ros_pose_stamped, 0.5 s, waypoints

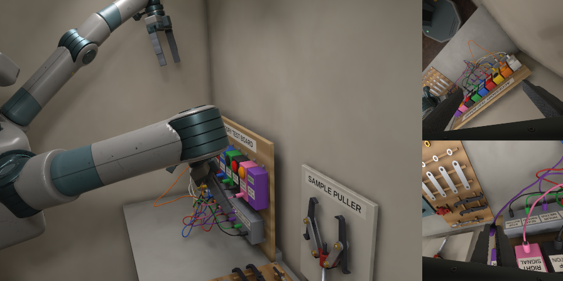R 583 -343 1065, 31 -33 -89, 73 69 0, 13. L 697 88 1486, 13 -19 -97, 82 57 0, 128. Base. Camera -49 -1100 1572, 59 76 -28, 78 -62 -6
right_pose: {position: {x: 0.5833, y: -0.3431, z: 1.0648}, orientation: {x: 0.385, y: 0.893, z: -0.093, w: 0.215}}
right_gripper: {position: 0.0126}
left_pose: {position: {x: 0.6975, y: 0.0879, z: 1.4855}, orientation: {x: 0.459, y: 0.881, z: -0.054, w: 0.102}}
left_gripper: {position: 0.1280}
base: {forward: 0.0000, left: 0.0000, turn_left: 0.000}

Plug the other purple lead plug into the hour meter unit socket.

right_pose: {position: {x: 0.5918, y: -0.3500, z: 1.0764}, orientation: {x: 0.284, y: 0.929, z: -0.071, w: 0.226}}
right_gripper: {position: 0.0000}
left_pose: {position: {x: 0.6974, y: 0.0883, z: 1.4854}, orientation: {x: 0.454, y: 0.884, z: -0.054, w: 0.102}}
base: {forward: 0.0004, left: -0.0001, turn_left: -0.001}
